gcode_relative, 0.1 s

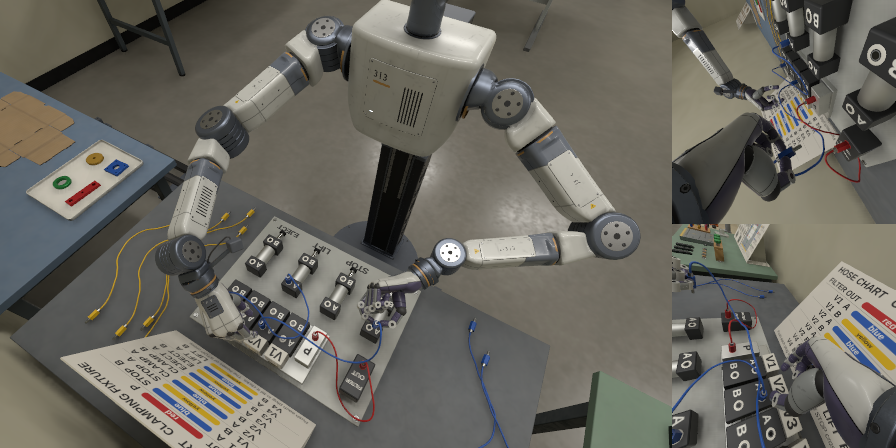R 671 -62 123, -26 24 -94, 64 77 3, 20, tips 15 22 124, 15 72 125, 6 43 74, -10 40 66, -21 39 59. L 550 183 158, 93 16 -32, -17 99 0, 3, tips 18 -33 106, 18 -57 108, 7 -46 63, -10 -44 56, -22 -42 51. Base. Camera 814 211 897, -51 -26 -82, -50 87 3

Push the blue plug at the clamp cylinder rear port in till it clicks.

T1 G91 G1 X0.8 Y17.3 Z4.2 A-0.3 B-0.1 C0.8 S20.2
T2 G91 G1 X-4.4 Y-1.9 Z-9.8 A0.2 B-0.7 C0.2 S0.0
